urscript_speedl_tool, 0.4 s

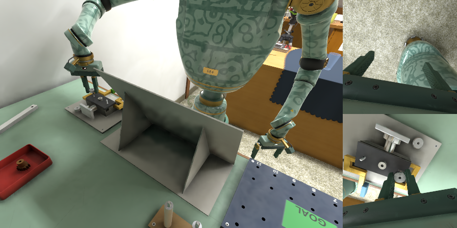R -315 394 655, -1 100 -1, -100 -1 -2, 24. L 498 690 579, 0 100 0, -100 0 -8, 110. Base. Camera 1277, 3 61 79, 100 -4 0

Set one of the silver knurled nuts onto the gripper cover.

speedl(in_tool([-0.001, -0.001, 0.020, 0.00, 0.00, 0.00]), a=5) # right
rq_move(255) # right
speedl(in_tool([0.000, 0.000, 0.000, 0.00, 0.00, 0.00]), a=5) # left
rq_move(0) # left
set_base([0.000, 0.000, 0.000])
